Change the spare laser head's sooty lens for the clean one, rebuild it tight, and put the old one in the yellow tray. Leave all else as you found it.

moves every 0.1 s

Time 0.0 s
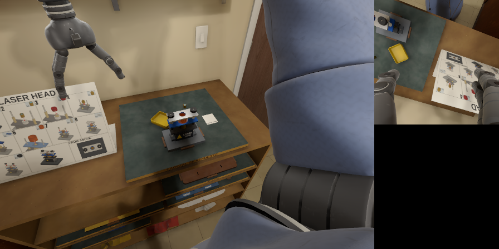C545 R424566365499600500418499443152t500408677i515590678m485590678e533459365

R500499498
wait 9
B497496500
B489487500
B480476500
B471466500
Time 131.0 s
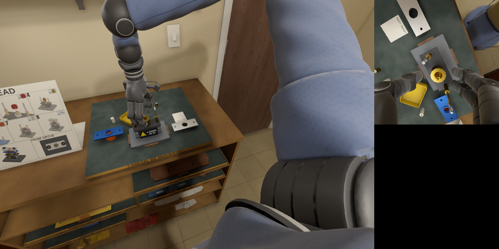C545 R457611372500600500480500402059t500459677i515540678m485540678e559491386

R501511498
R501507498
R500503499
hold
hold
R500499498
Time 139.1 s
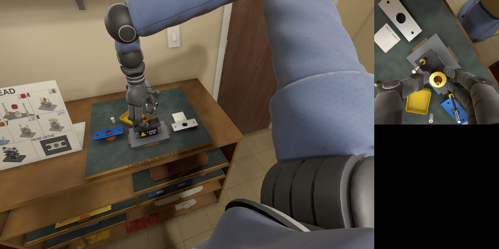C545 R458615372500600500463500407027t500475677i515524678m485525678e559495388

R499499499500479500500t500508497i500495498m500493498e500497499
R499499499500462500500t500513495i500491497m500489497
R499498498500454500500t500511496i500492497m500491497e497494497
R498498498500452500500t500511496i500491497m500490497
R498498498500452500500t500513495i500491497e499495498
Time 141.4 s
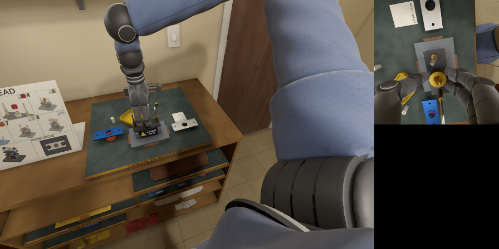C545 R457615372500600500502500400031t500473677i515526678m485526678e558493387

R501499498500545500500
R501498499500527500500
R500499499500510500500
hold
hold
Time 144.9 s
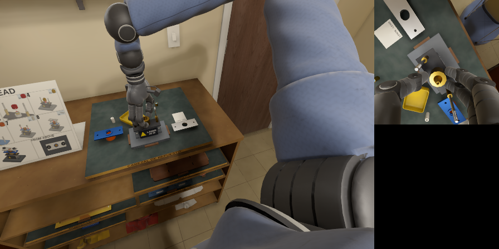C545 R457614372499600500469500405033t500472676i515526678m485527679e559494388

R501499498500510500500
hold
hold
R499499499500499500500t500504500i500496500m500495499
R499499499500498500500t500505500i500495500m500494499
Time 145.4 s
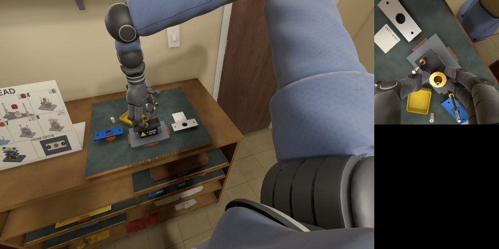C545 R458615372499600500461500408029t500473676i515525678m485525678e559495388

Ri500495500m500494500
R500498499500495500500t500501500i500499500m500499500
R499499499500479500500t500505498i500496498m500496498e497496498
R498499499500462499500t500511496i500492497m500491497
R498499499500454500500t500514495i500489496m500488496
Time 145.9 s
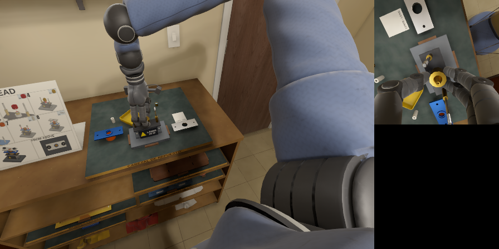C545 R457615372500600500491500400026t500475676i515523678m485524678e558493387

R498498499500452500500e499496498
R499498498500451500500i500489497
R499498498500451500500e498493497
R499498498500452500500
R499498498500456500500t500513495
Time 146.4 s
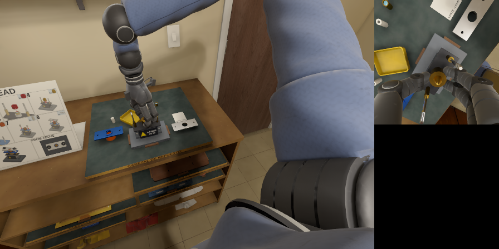C545 R457615372500600500578500438024t500476676i515523678m485523678e556489386

R499498498500472501500e501497498
hold
hold
R499498499500500500500
hold
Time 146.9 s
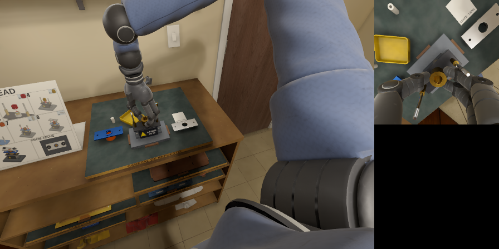C545 R456615372500600500587500451024t500476676i515523678m485523678e556488385

hold
R500498499501501500500t500510497i500491498m500491498
Rt500503499i500497499m500497499
R499498498500501500500t500499500i500501500m500501500
R499499499500505500500t500498500i500502500m500502500
R500499499500521500500t500498500i500502500m500502500
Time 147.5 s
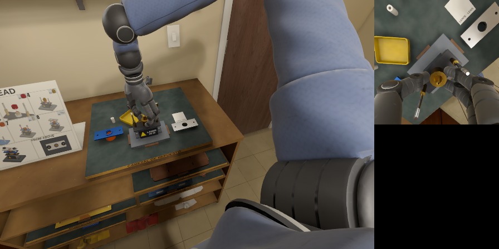C545 R456615372500600500585500448028t500475676i515525678m485525678e556488385

R501498499500538500500
R501499499501547500500e505509504
R501499499501548500500i500501500
R501499499500548500500e504508503
R501499499500548500500
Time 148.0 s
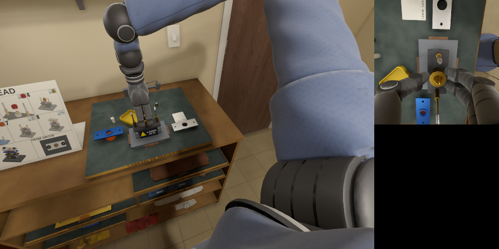C545 R457614372500600500520500402030t500473676i515526678m485526678e558492387

R501499499500548500500t500499500
R501499498500544500500e503507503
R500499498500528500500t500499500
Rt500499500m500501500
hold
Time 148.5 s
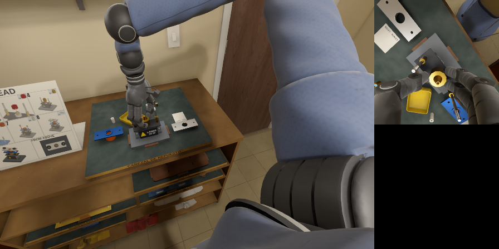C545 R457615372499600500461499408032t500472676i515527678m485526678e559494388

hold
Rt500504501i500494500m500494500
R500498499500499500500
R500498499501498500500t500505500i500494500m500494500
R500499499501495499500t500502499i500498499m500498499
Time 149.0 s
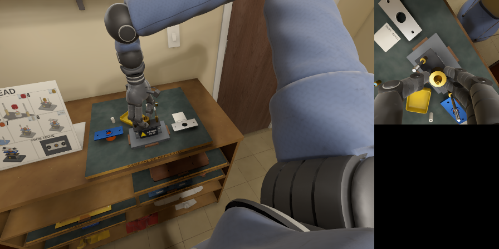C545 R457615372500600500463500407026t500475677i515524679m485524679e559494388

R500499499500479499500t500506498i500494498m500494498
R500499499500462500500t500512495i500490496m500490496e501498499
R499498499500454500500t500515494i500487495m500488495
R499498499500452500500m500488496e498494497
R499498499500452500500i500488496
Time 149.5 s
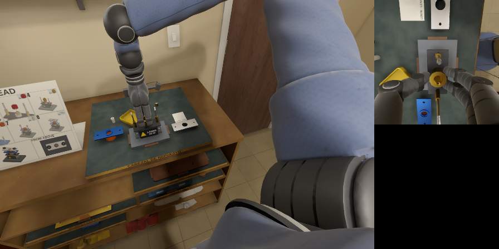C545 R457615372500600500535500406023t500477676i515523678m485523678e557492387

R499497498500452500500
R499498498500452500500m500488496e499494497
R499498498500455500500
R500497498500472500500
R500498499500490500500
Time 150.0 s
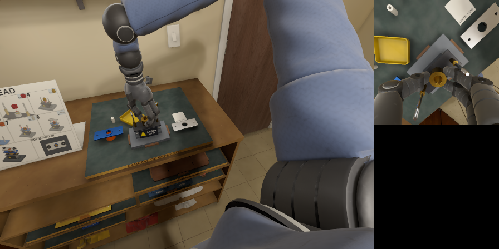C545 R457615372500600500587500451023t500477676i515523678m485523678e556489385

R500498499
hold
Rt500510496i500491497m500491497
Rt500503499i500497499m500497499
R500498499500502500500t500499500i500501500m500501500
Rt500498500i500502500m500502500
R500498499501505500500t500498500i500503500m500503500
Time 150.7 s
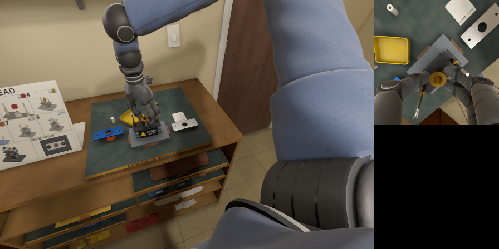C545 R457614372500600500587500450027t500475676i515524678m485525678e556489385

R500498499501522500500t500498500e502503502
R500498499500539500500
R501499499500546500500e504508504
R501499499500548500500
R501498499501548500500e504508503
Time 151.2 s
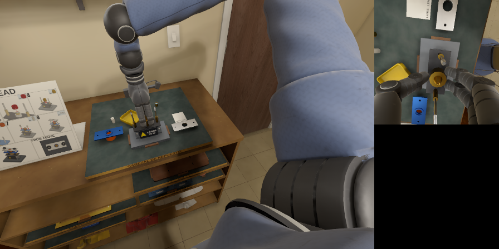C545 R457615372500600500529500404031t500473676i515526678m485527678e558492386

R501499499501548500500t500499500
R500499498500548500500e504508503
R500499498500544500500
R501498499500528500500
hold
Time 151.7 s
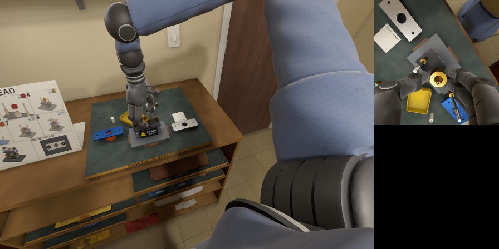C545 R458614372500600500461500408032t500472676i515526678m485527678e559494388

R500499498500501500500
hold
hold
Rt500504500i500496500m500496500
R500498499500499500500i500495500m500495500
R500498499500498500500t500504500i500495500m500495500
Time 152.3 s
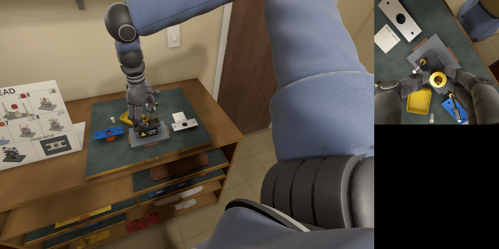C545 R458614372500600500461500408028t500474676i515525678m485525678e559495388

R499499499501495500500t500504501i500500499m500500499
R499499499501479500500t500502499i500497499m500497499e498497499
R498499499500462500500t500507497i500492497m500493497
R498499499500453500500t500512495i500487497m500488497e498495498
R498499499500452500500t500514495i500487496m500488496
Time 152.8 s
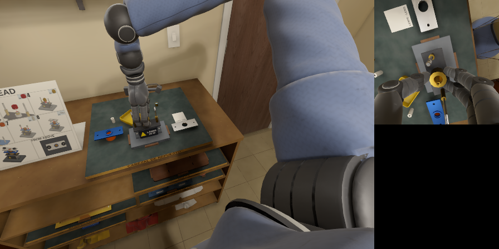C545 R457615372500600500510500400025t500477676i515524678m485524678e558493387

R498498498500453500500
R498498498500452500500m500489497e498494497
R498498498500452500500
R499498498500455500500
R499498498500472500500e500497499
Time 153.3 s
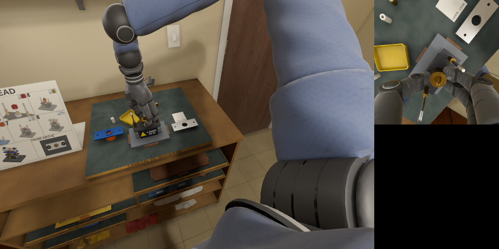C545 R457615372500600500583500444024t500477676i515523678m485523678e556489386

hold
hold
hold
Rt500507498i500494499m500494499
R500498498500501500500t500501500i500499500m500499500
R500498498500502500500t500498500i500501500m500501500
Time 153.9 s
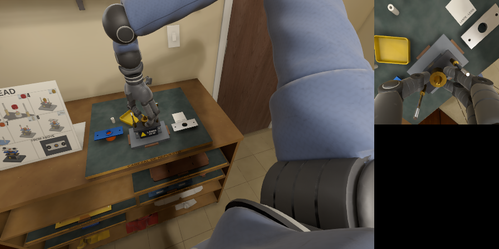C545 R457615372500600500587500451025t500476676i515524678m485524678e556488385

R500499499501505500500t500497500i500503500m500503500
R500499499501521500500
R500499499500538500500e504508503
R500499500500546500500
R501499499500548500500t500499500e505509504
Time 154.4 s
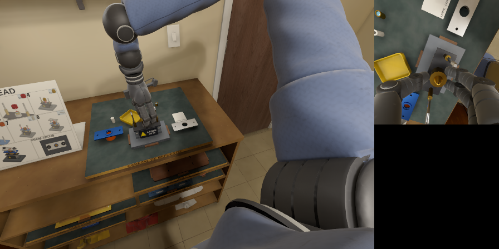C545 R457614372500600500554500416031t500473676i515527678m485527678e557490386

R501499499501548500500
R501499499501548500500e504508504
R501498498500548500500
R501498498500545500500e504508503
R501499499500528500500
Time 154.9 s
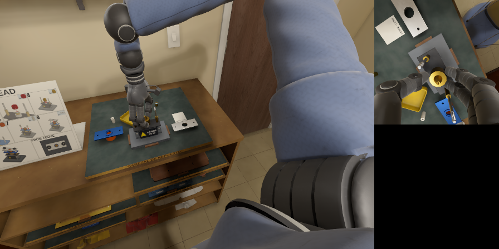C545 R457614372500600500469500405032t500472677i515527678m485527678e558494388

R500499499t500499500
hold
hold
Rt500505500i500494500m500494500
R500499498501499500500
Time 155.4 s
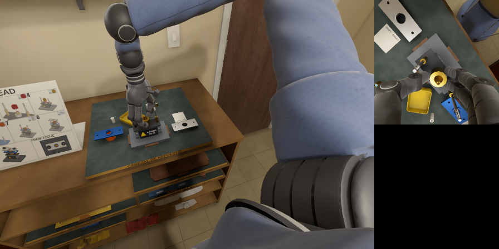C545 R457615372500600500461500408029t500474677i515525679m485525679e559494388

R500499498501498500500t500505500i500499500m500498500
R500499499500495500500t500501500i500498499m500498499
R499499499500479500500t500506498i500494498m500494498
R499499498500462500500t500511496i500489497m500489497e498496498
R499499498500454499500i500489497m500490497
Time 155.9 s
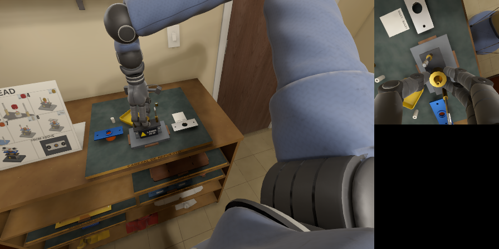C545 R457615372500600500500500400025t500476676i515523678m485523678e558493387

R499498498500452499500t500512496i500489497m500490497e498494498
R499498498500452500500t500513495i500489496m500489496
R499498498500452500500t500514494e501495498
R499498498500452500500
R499498498500455500500t500514495e499494497
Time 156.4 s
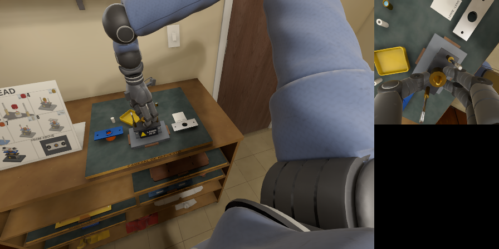C545 R457615372500600500573500431024t500476676i515523678m485522678e556490386

R499498498500472500500
hold
hold
hold
Rt500507498i500494499m500495499
R500498499500501500500t500499500i500499500m500499500
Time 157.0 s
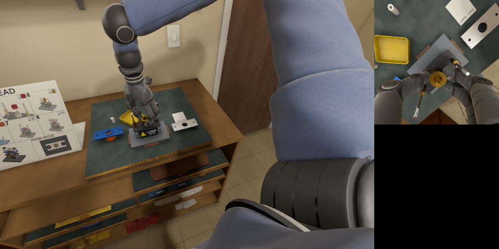C545 R457615372500600500587500451025t500476676i515523678m485523678e556488385

R500498499500502500500t500499500i500501500m500501500
R499498499500505500500t500498500i500503500m500503500
R500499499500521500500t500498500
R500499499501538500500e505507504
R501499499501547500500t500500499
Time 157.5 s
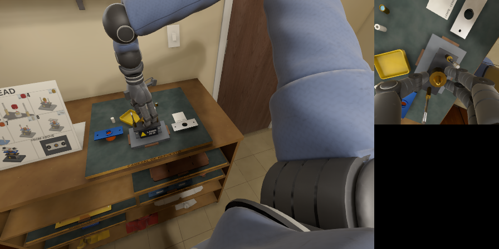C545 R457614372500600500568500426031t500473676i515526679m485526678e557490386

R501498499500547500500t500500499i500501500m500501500e505509504
R501499499500547500500t500499500
R501499499501548500500e503508503
R500499498501548500500t500499501
R500498498500544500500e503507503
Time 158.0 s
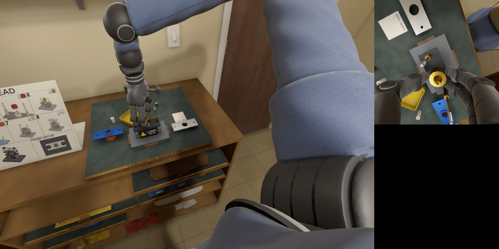C545 R457614372500600500476500403033t500472676i515527679m485527678e558493387

R501499499500528500500
R501499499500510500500
R500499498
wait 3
Rt500505500i500494500m500494500
R500499499500499500500
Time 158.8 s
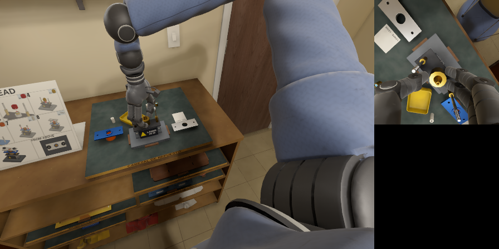C545 R457614372500600500461500408031t500473677i515526679m485526678e558494388

R500499499500498500500t500505500i500493500m500494500
R500498499500495500500t500502499i500497499m500497499
R499499499500479500500t500507497i500493497m500493497
R499499499500462500500t500513495i500489496m500489496e498496498
R499499499500454500500t500514495i500488496m500488496
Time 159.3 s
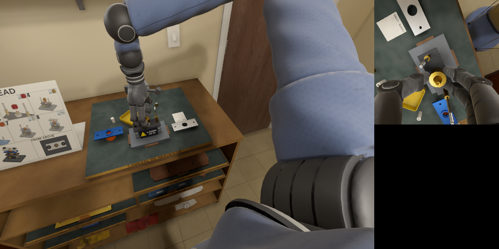C545 R457615372500600500491500400024t500476676i515523678m485523678e558493387

R498498499500452500500i500488496e498493497
R498498498500452500500
R498498498501452500500
R499498498500452500500e499495498
R499498498500455500500
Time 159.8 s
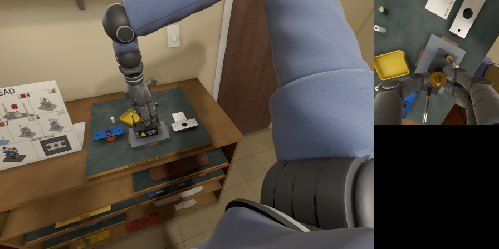C545 R457615372500600500573500431024t500476676i515522678m485523678e556490386

R499498498500473500500
R499498498500490500500
hold
hold
R499498499500501500500t500510497i500491497m500491497
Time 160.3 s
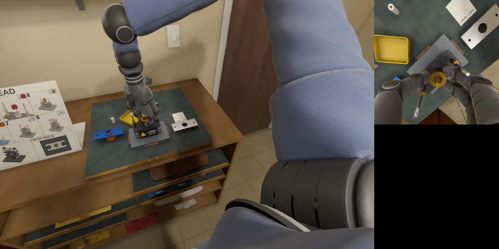C545 R456615372500600500587500452024t500476676i515523678m485523678e556489385

R499498499500502500500t500503499i500497499m500497499
Rt500499500i500501500m500501500
R500498498501505500500t500498500i500502500m500502500
R500498499501521500500t500497500i500503500m500503500e503502501
R500499499500539501500
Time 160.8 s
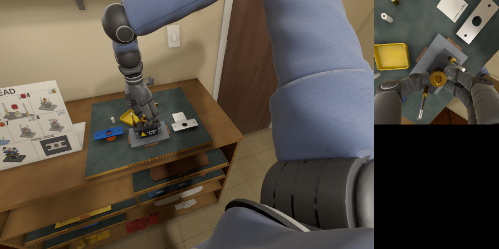C545 R457614372500600500574500433030t500474676i515526679m485526679e556489385

R501499499500546501500t500498500e506508503
R502499499500547500500t500499500
R501498499500548500500i500501500
R501499499500549500500e503508503
R501499499500548500500
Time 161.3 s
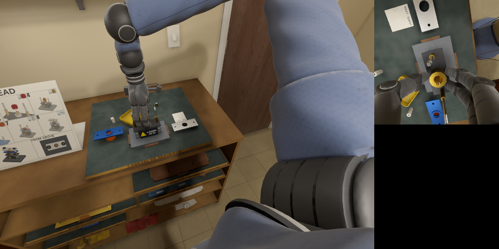C545 R457614372500600500493500400032t500472676i515527679m485527679e558493387

R500498498501544500500t500499500i500500499
R500499498500528499500
R500499499500510499500
hold
hold
R500499498t500504500i500496500m500495499
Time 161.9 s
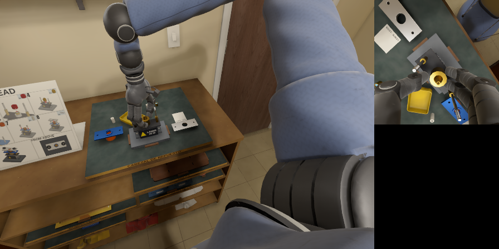C545 R457614372500600500461500408033t500471676i515527678m485527679e558495388

R500499498500499500500m500494499
R500499498500498500500t500504500i500496500
R500498499500495500500t500504500i500501500m500501500
R499498499500479500500t500503499i500498499m500498499e502498499
R499499499500462500500t500508497i500493498m500493498
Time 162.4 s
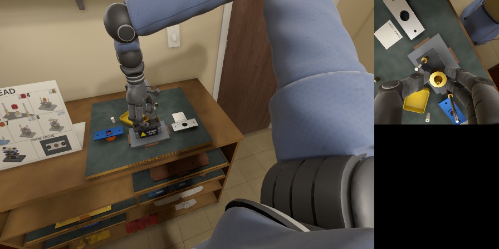C545 R457614372500600500475500403027t500476677i515525678m485525678e558494387

R499499498500454500500t500512495i500488496m500488496e500495498
R499498498500452500500t500513495
R499498498500452500500i500489497m500489497e499494498
R499498498500452500500
R499498497500452500500e499494497
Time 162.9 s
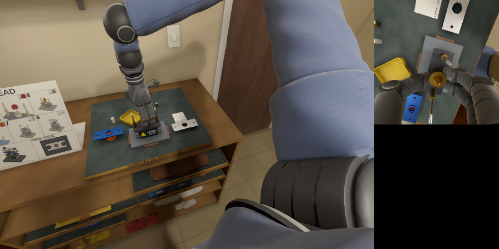C545 R457615372500600500559500419024t500476676i515523678m485523678e557491386

R499498497500455500500
R499498498500472500500
R499498498500490500500
Rt500511496i500492497m500491497
R500498498500500500500t500509497i500493498m500493498
Rt500510497i500492498m500492498
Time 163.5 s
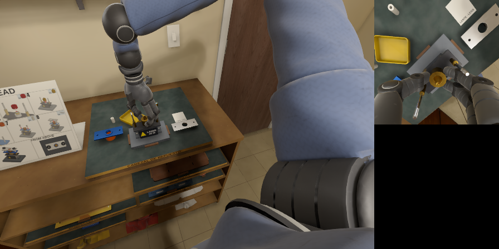C545 R457614372500600500587500451025t500476676i515523678m485523678e556489385

Rt500507498i500495499m500495499
Rt500502499i500498499m500498499
R500498498500501500500t500499500i500501500m500501500
R499498498500502500500t500498500i500502500m500502500
R499499498500505500500i500502500m500502500
R500499499500521500500e503504502
R501499500501538500500
